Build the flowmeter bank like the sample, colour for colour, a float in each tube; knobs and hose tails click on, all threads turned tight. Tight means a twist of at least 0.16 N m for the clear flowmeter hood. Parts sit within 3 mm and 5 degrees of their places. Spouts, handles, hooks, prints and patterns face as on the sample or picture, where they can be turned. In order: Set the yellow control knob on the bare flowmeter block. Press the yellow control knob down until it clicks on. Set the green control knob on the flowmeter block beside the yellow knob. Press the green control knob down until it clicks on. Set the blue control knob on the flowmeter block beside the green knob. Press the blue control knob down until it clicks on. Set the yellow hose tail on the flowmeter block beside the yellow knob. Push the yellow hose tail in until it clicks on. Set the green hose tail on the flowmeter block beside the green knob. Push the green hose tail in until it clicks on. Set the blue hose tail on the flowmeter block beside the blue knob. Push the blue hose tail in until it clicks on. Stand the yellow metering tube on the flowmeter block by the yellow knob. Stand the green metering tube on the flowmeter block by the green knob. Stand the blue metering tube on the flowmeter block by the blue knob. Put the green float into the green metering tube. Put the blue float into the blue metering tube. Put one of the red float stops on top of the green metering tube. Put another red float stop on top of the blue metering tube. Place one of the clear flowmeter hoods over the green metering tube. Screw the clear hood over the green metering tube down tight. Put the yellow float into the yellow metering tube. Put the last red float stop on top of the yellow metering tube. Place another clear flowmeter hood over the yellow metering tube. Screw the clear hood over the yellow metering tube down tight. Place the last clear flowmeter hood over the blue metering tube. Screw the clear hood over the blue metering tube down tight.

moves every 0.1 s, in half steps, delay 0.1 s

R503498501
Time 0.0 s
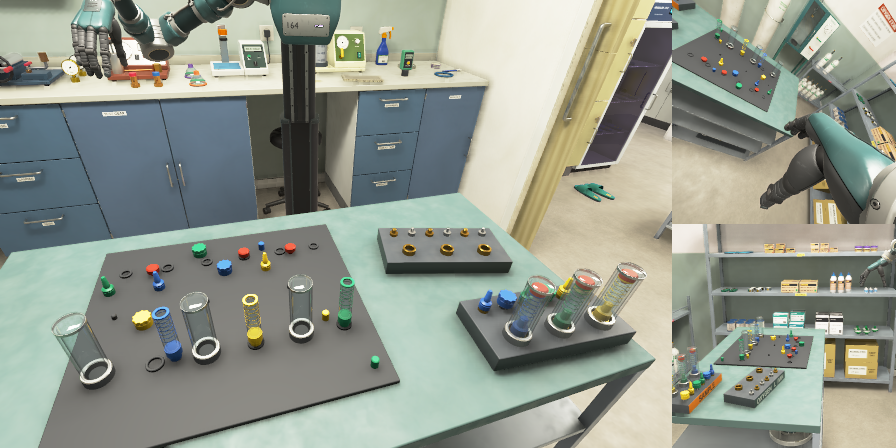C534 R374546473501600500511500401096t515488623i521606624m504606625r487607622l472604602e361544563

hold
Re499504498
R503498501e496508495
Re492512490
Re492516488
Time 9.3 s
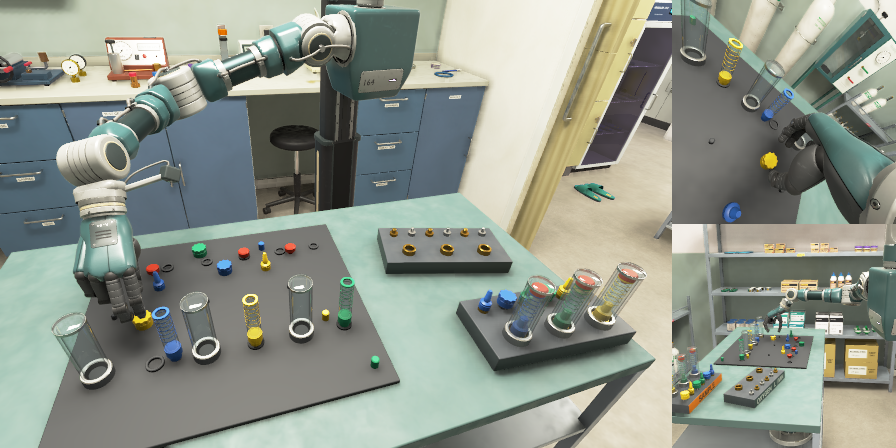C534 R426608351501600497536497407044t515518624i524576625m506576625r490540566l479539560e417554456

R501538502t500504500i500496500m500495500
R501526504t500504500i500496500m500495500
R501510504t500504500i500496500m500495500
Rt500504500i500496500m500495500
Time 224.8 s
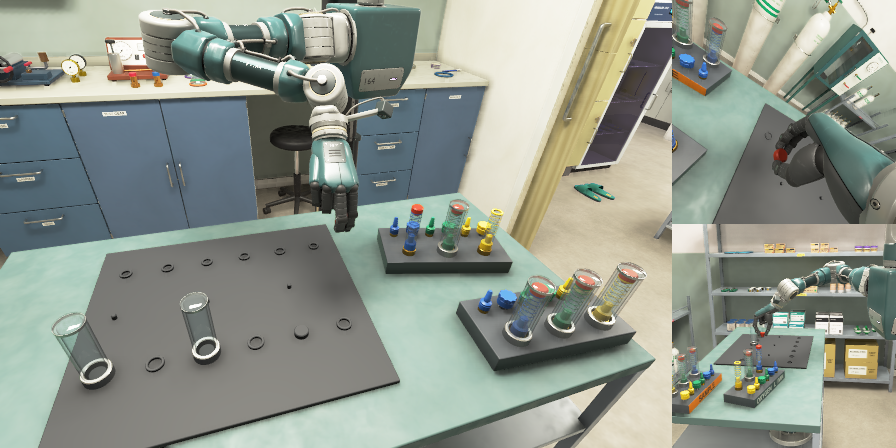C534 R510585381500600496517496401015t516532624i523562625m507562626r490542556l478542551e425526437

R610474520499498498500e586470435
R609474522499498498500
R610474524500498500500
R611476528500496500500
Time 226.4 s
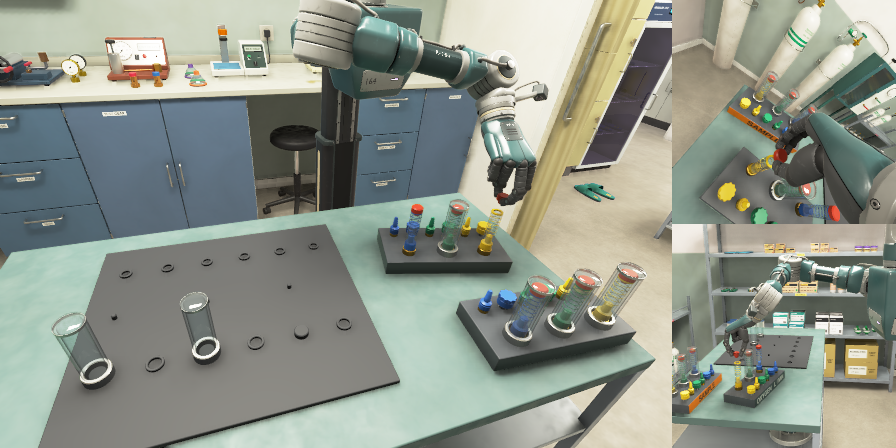C534 R585581399501600496521495402015t515532624i523562625m507562626r490543556l478542551e498516410

hold
hold
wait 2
Rt499516495m499489495
hold
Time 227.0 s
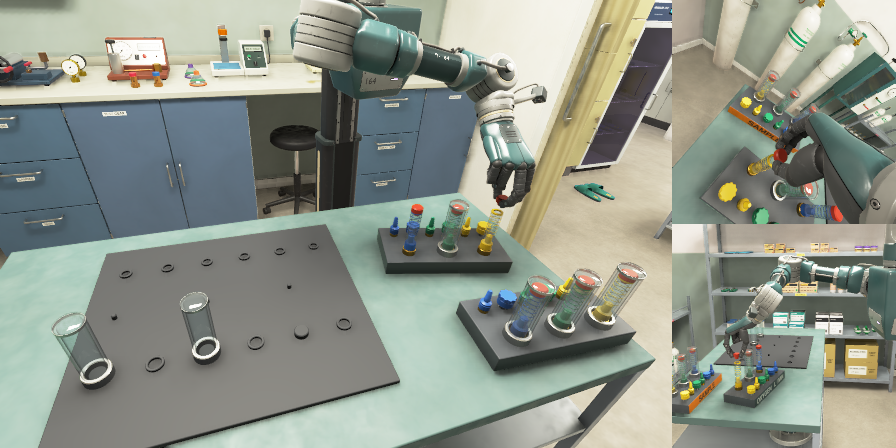C534 R585582399502600495521495402015t515532624i523562625m507562626r490543556l478542551e498517410

R499500503
hold
R499500504
R499498504
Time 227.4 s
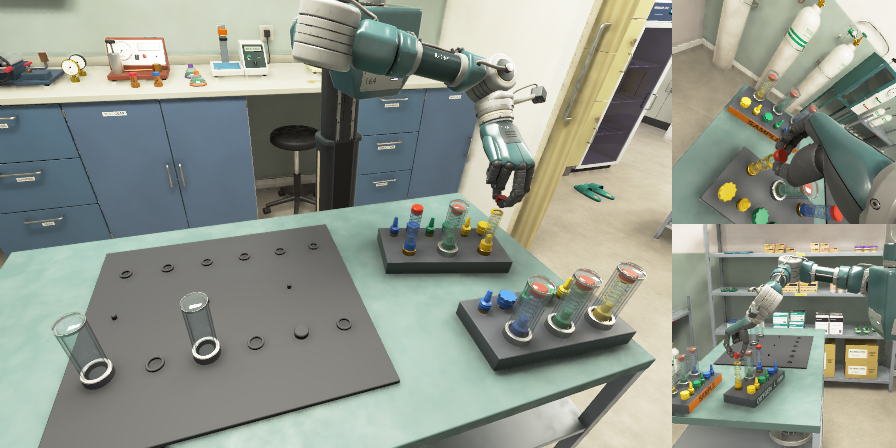C534 R585582399502600495521495402015t515532624i523562625m506561625r490543556l478542551e498517410

hold
hold
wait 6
R501510504
R504518505
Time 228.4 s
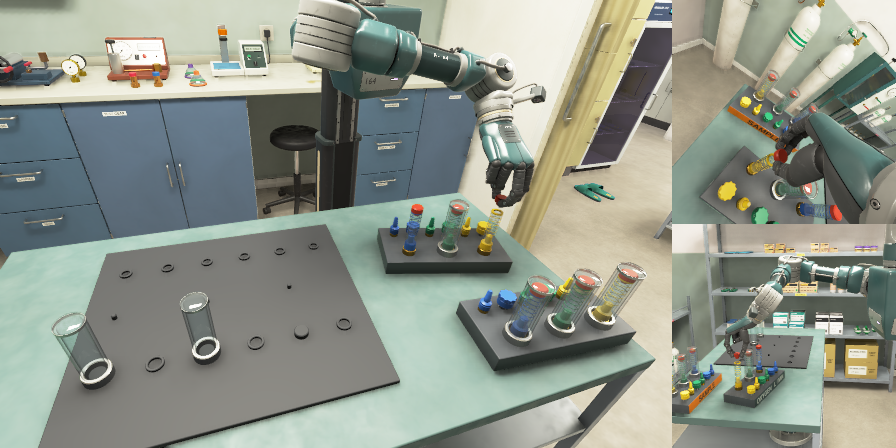C534 R584582399502600495521495402015t515532624i523562625m506561625r490543556l478542551e498517410

R504522505
R503518503
R501514502
R501514502
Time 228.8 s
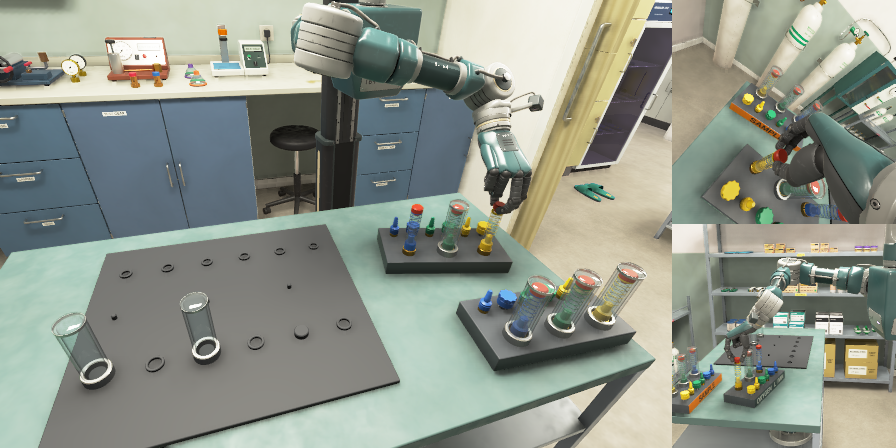C534 R585586399501600495521495402015t515532624i523562625m506561625r490543556l478542551e499519410

R499516503
R501520502
hold
R499510504501500502500
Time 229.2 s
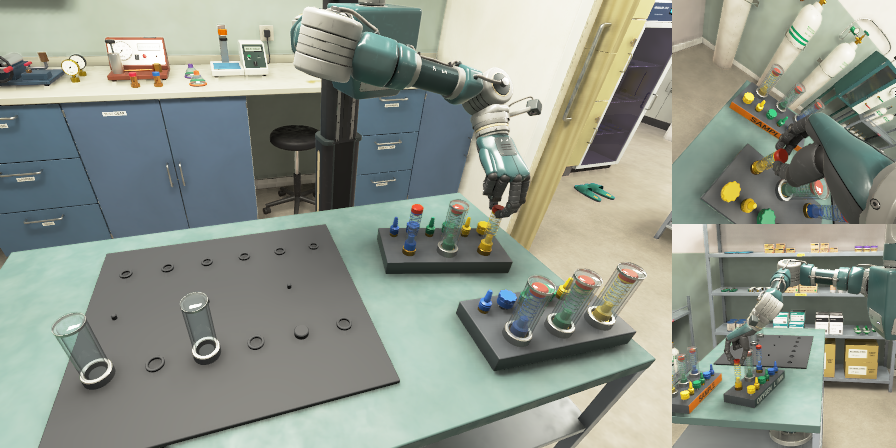C534 R585588399502600495521495402014t514532624i523561625m506561625r490543556l478542551e499520410

hold
hold
R499504504t500512497i500495499m500492497
R499500504t500504499i500498500m500497499
R501498504t500499500i500501500m500501500
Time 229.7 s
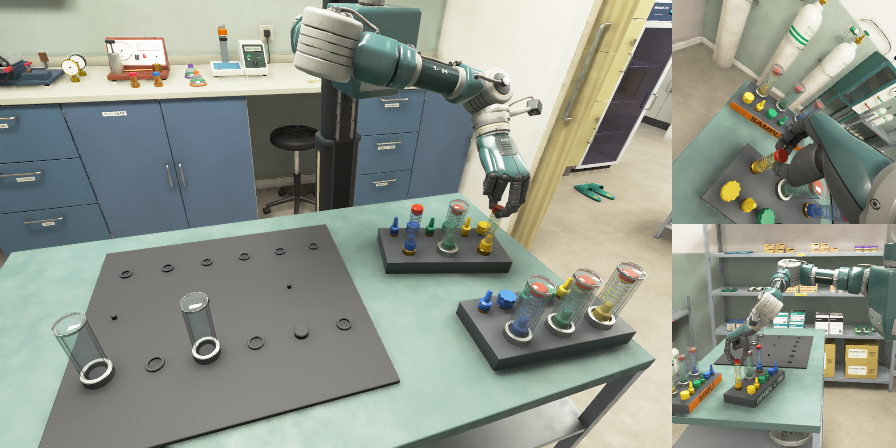C534 R585587399501600495521495402015t515531624i524561625m506561625r490543556l478542551e499520410

R501496504t500499500i499502500m500501500
R501486504t500499500i500502500m500502500
R499472503t500498500i500502500m500502500
R489460499500498500500t500494500i500505500m500505500r500499501l500499501
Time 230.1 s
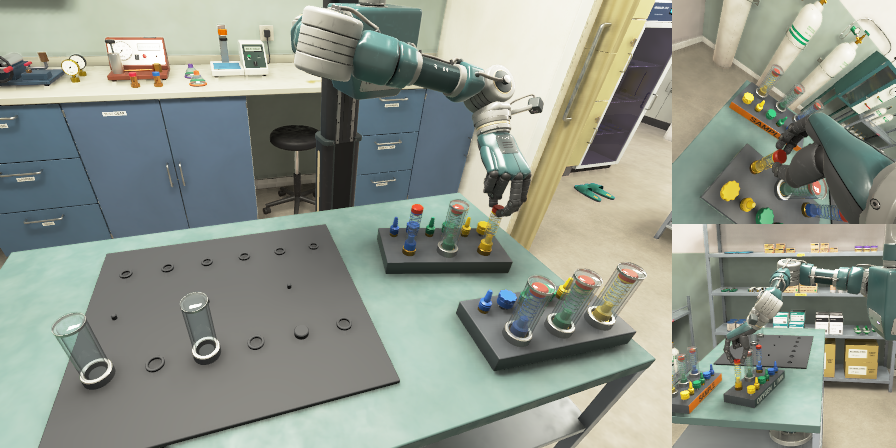C534 R585586399501600496521495402020t515529625i523564625m506564625r490543556l478542551e499520410

R476458491500496500500t500489500i500511500m500511500r500500503l500500503
R450462477500494500500t500486500i500515500m500515500r500499504l501498505
R425470466500492500500t500489500m500512500r500499503l500499503
R407478458501490502500r500497504l501498504
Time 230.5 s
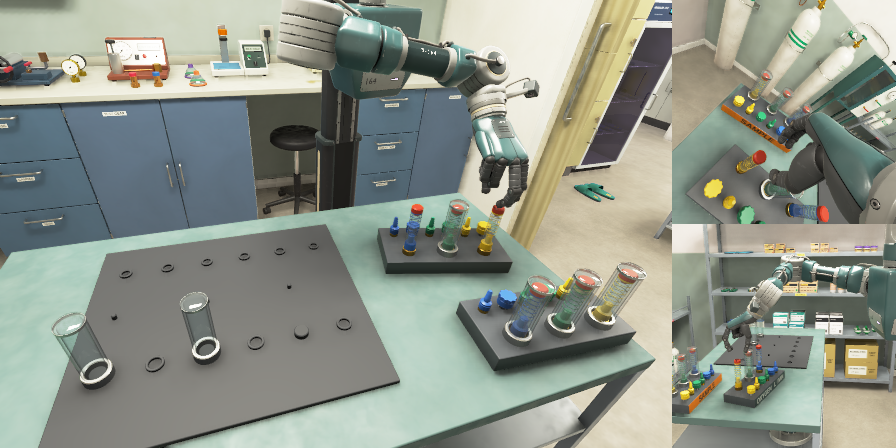C534 R577578395501600496525496403046t515517625i523577625m506577625r490542560l478540555e491516410

R402486455501488502500r500498504e387498515
R402492455501488502500l501499503e389500523
R404492454500488500500r500500502
R402492455500488500500r500500502l500500501
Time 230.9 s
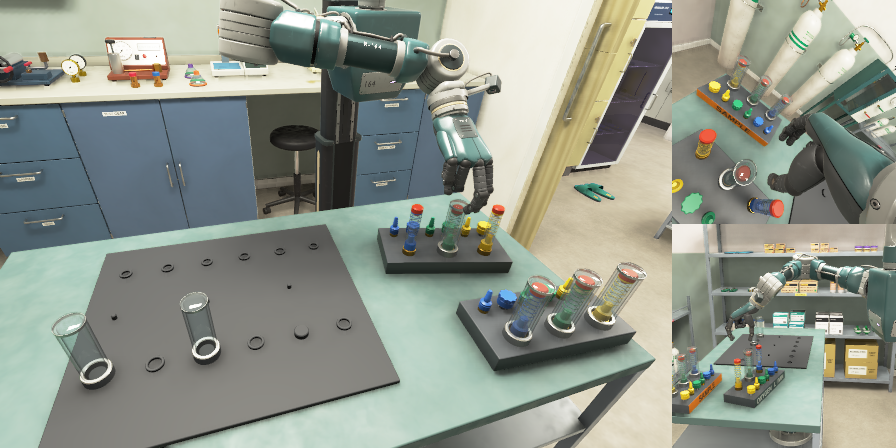C534 R557575386501600496533496406053t514513625i523580625m506581625r490540564l479539559e468516413

R402496453501488502500
R402498453501488502500e409516542
R402500453500488500500e418516545
R402500455500488500500e423516547
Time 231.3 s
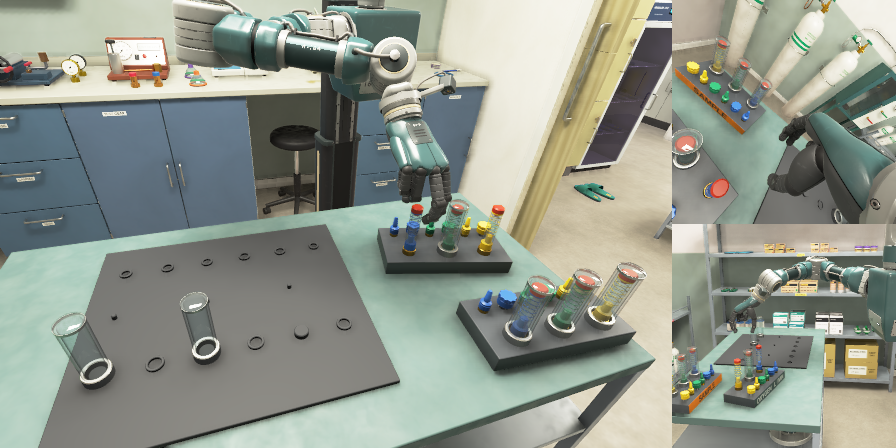C534 R536575375501600497541497409053t514513625i523580625m506581625r490540566l478539559e447519420

R402498455501488502500e433518546
R402498453501488502500e445516542
R402500453501488502500
R400502456500488500500
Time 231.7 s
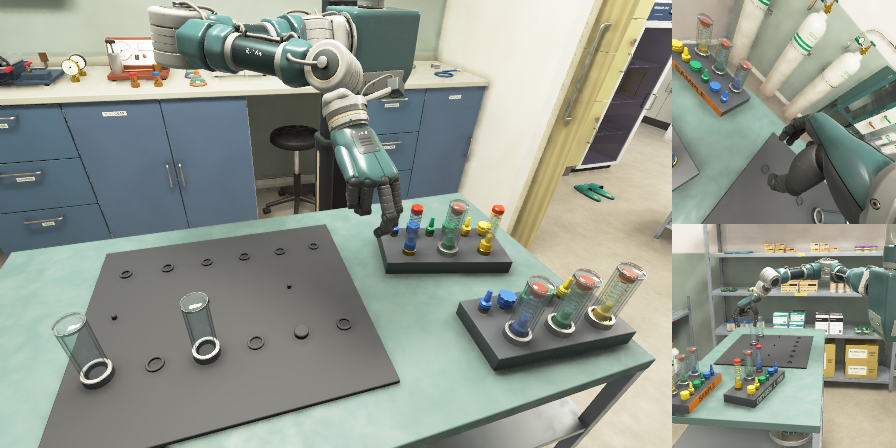C534 R515575365501600498549498413053t514513625i523580625m506581625r490540566l478539559e433523430

R400502456500488500500
R402502453501488502500
R402504455501488502500
R404504454501488502500
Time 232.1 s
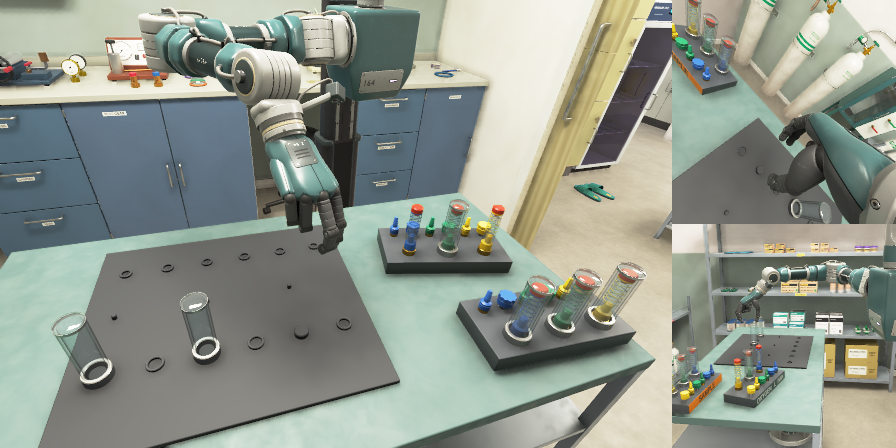C534 R494575355501600499556499417053t514513625i523580625m506581625r490540566l478539559e425526437

R402504455499488503500
R402508455499488503500
R402510455500488500500
R406516458501488502500e516500484
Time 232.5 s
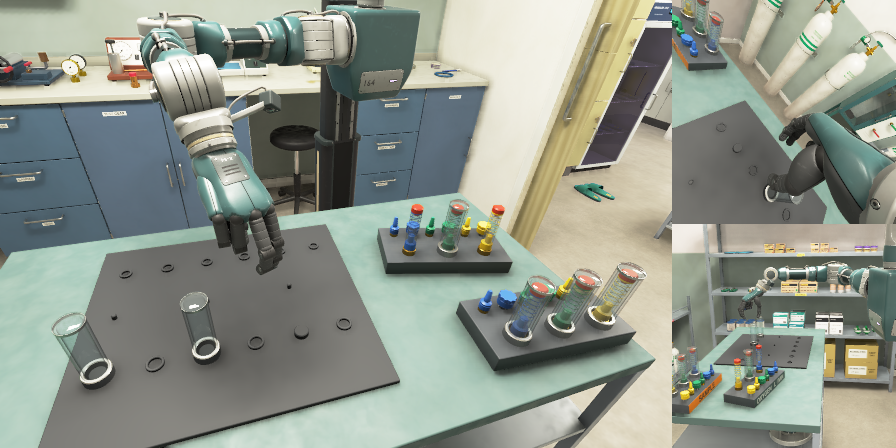C534 R474577345500600499563499422053t514513625i523580625m506581625r490540566l478539559e424527439

R415520461499488503500e522496478
R435526469499492503500
R456530481498494501500
R479528494
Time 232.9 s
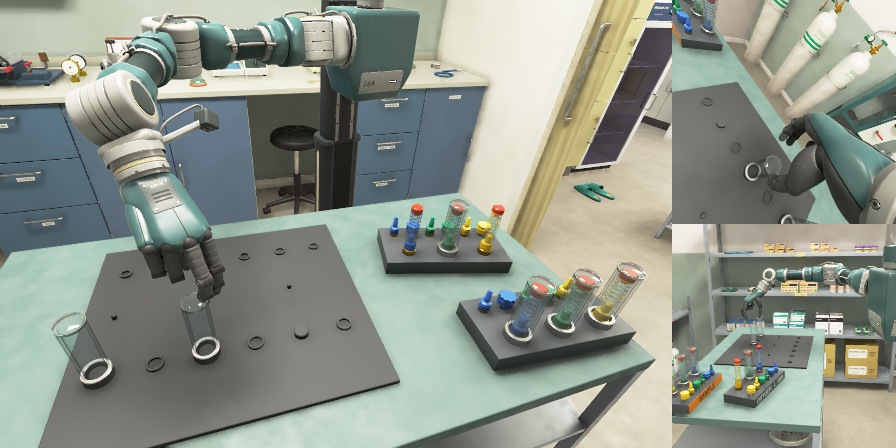C534 R457582337500600500568500427053t514513625i523580625m506581625r490540566l478539559e427527435

R494518500
R501508504501500502500
hold
hold
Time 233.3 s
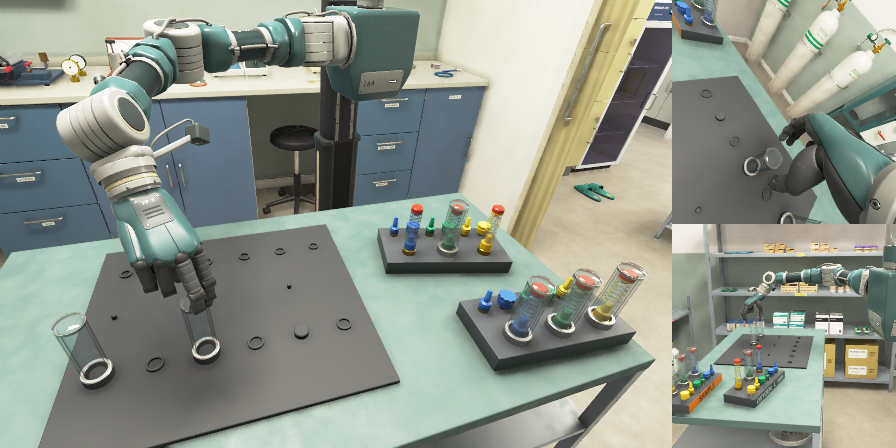C534 R455586337500600500569500427053t514513625i523580625m506581625r490540566l478539559e428529434

hold
hold
hold
R504496505
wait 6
R501512504t501505500i500495500m500495500
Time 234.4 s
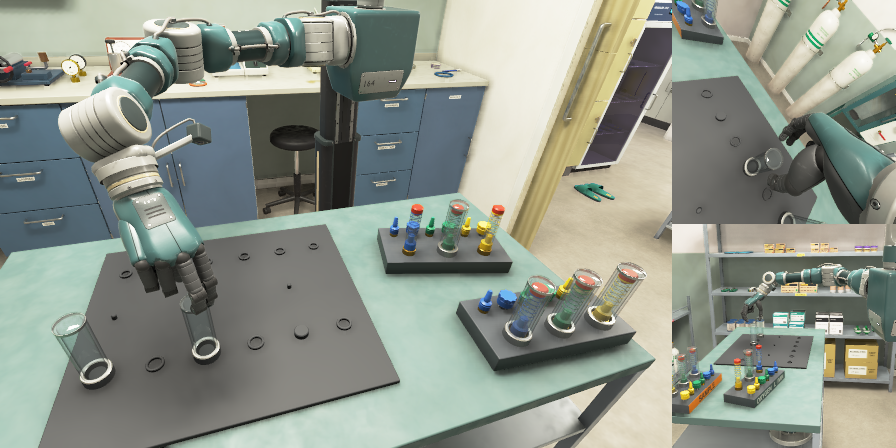C534 R456586337500600500569500427053t514513625i523580625m506581625r490540566l478539559e428529434

R503528501
R503540501t500505500i500495500m500495500
R503538503t500505500i500495500m500495500
R499524504t500504500i500495500m500495500
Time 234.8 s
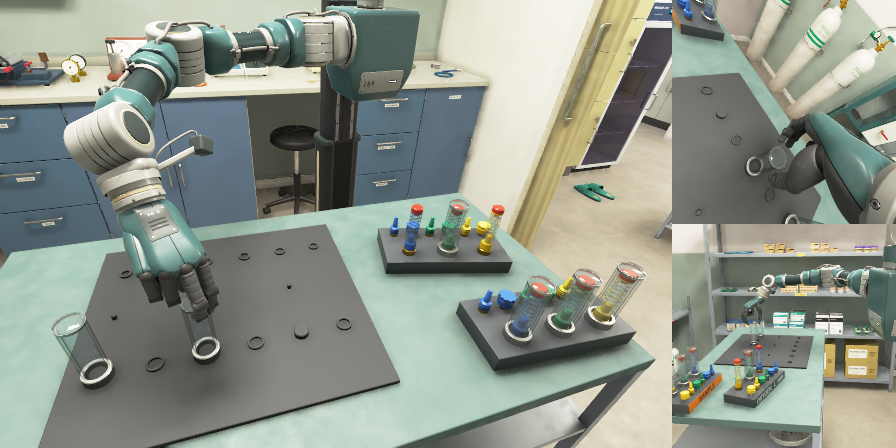C534 R456591336500600500569500427044t515517625i523575625m506576625r490540566l478539559e429530433

R501510504t500505500i500495500m500495500
Rt500505500i500495500m500495500
Rt500505500i500495500m500495500
Rt500500499i501500500m500495500
